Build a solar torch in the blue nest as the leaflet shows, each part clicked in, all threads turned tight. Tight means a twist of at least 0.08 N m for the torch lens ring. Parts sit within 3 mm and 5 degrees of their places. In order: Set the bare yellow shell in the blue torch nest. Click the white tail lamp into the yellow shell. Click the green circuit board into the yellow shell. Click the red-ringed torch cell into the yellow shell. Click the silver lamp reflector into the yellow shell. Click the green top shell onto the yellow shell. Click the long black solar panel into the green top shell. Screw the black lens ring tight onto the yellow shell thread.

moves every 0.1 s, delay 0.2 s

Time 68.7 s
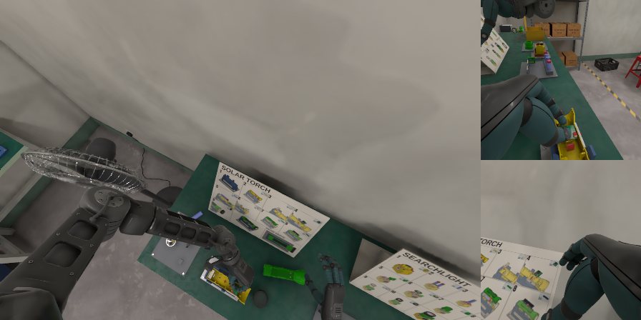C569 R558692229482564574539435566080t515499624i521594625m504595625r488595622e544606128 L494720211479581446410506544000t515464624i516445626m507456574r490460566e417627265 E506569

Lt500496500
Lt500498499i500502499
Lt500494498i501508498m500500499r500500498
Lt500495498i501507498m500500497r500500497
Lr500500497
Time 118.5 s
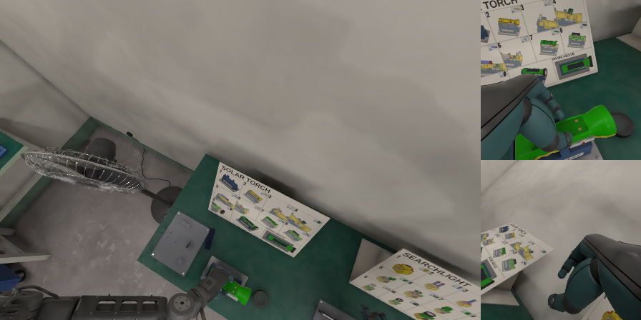C569 R594698198482564574476424560017t515524624i515569625m506544575r490540566e623602168 L486717213531591473452490413011t515472624i515434625m506457574r490460566e379629213 E506569

L499500500t500497500i500504500m499500500r500501500
Li500503500r500500501
Lr500500501
Lt500499500i500502500
Lt501494498i501506498m501500498r500500498
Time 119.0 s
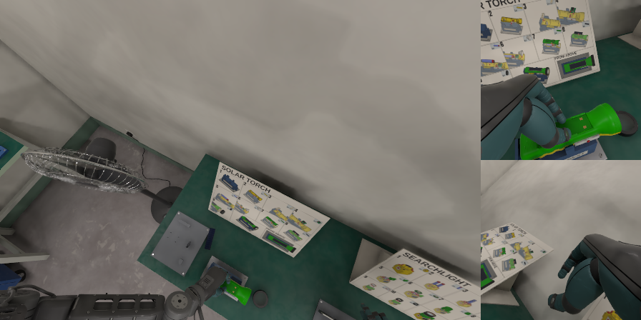C569 R594698198482564574476424560017t515524624i515569625m506544575r490540566e623602168 L485717214531591473452490413001t515465624i516442625m506457574r490460566e378628214 E506569

L500501500t500498500i500501500m501500500r500500499
L500504499t500494499i500504499m500500499r500500498
L499507499t500501501i500498501m500500501r500500501
L499507499t500496499i500504499m500500499r500500499
L498508499t499503501i499496502m500500501r500500501
L498511498t499504501i499495502
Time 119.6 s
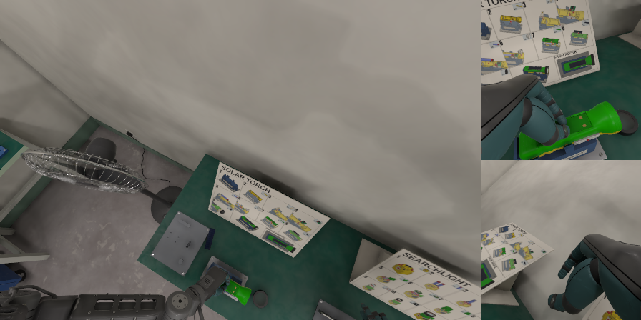C569 R594698198482564574476424560017t515524624i515569625m506544575r490540566e623602168 L485719214532591473452491413000t515461624i517446624m506457573r490460565e379628213 E506569

L498513498i499493502
L497513497t499504501i499492502
L497514497i498491503
Lt498505501i498490503
L498514497500500502500i498489503
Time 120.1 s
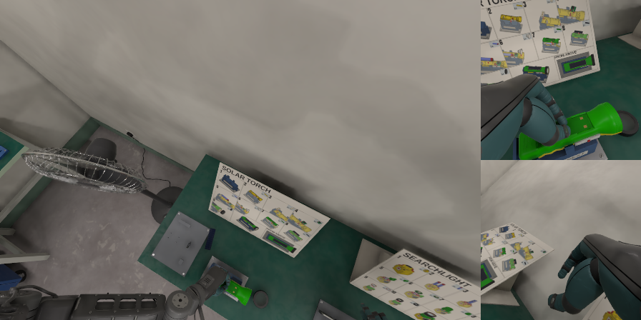C569 R594699198482564575476424560017t515524624i515569625m506544575r490540566e623602168 L485719214532591473452491413000t516462624i517448624m506457574r490460566e379628213 E506569

Li498487503
Li497486504
Lt497505502i497485504
Lt499501501i499494502
L497508497t500494499i500501500m500500498r500500498
L497496499500500501500t500494498i500502499m500500497r500500497
L498487500t500496499i500501500m500500497
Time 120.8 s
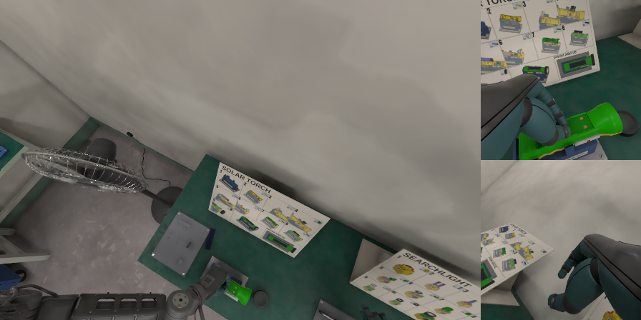C569 R594699198481564575476424560017t515524624i515569625m506544575r490540566e623602168 L485719214532591473452491413000t516462624i517448624m506457574r490460566e379628214 E506569

L500479501t499504501i499495501m500500502r500500502
L500481501m500500502
L500486500m500500502
L500491500
hold
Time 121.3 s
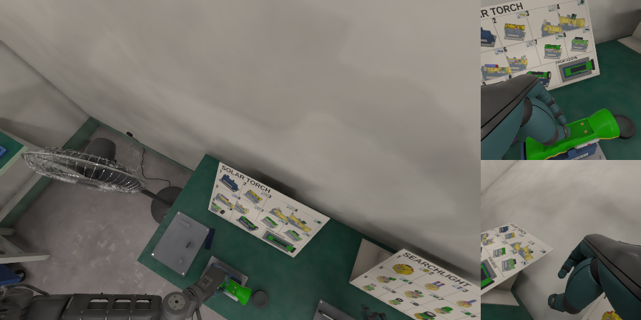C569 R594698198482564574476424560017t515524624i515569625m506544575r490540566e623602168 L484712214531591473452490413000t515463624i516444625m506457574r490460566e376626215 E506569

R500500500
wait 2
Lt500501500i500497501
Lt500511502i499486503
Lt500528503i498470503
Lt500537501i498463500
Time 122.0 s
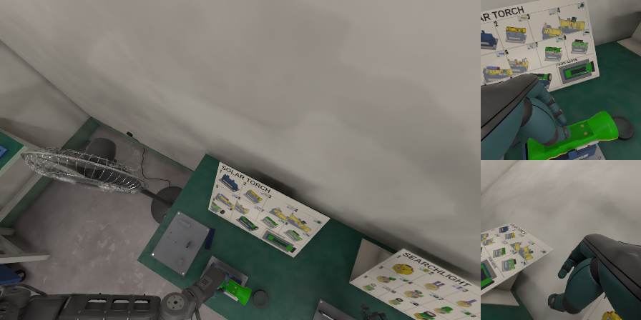C569 R594698198482564574476424560017t515524624i515569625m506544575r490540566e623602168 L484710214531591473452490413000t515464624i516442626m506457574r490460566e375625215 E506569

Lt500536497i500472498
Lt500524496i501483497
Li501489497
hold
hold
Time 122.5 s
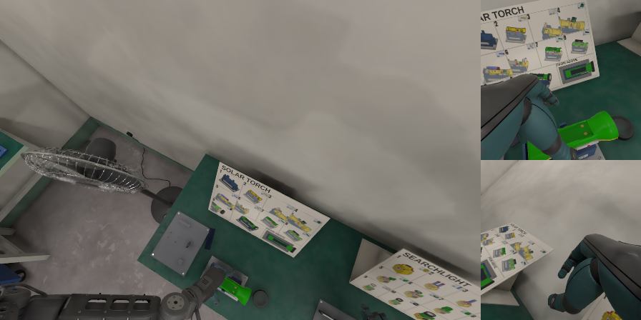C569 R594698198482564574476424560017t515524624i515569625m506544575r490540566e623602168 L484710214531591473452490413065t515509624i515401626m506457574r490460566e375625215 E506569

hold
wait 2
L499497502500497500500t500487501i500507501
L497493504501493501500t500483500i500512501
L493493508503485502500t500484496i500512501
L491495512504478503500t500487489i500507499
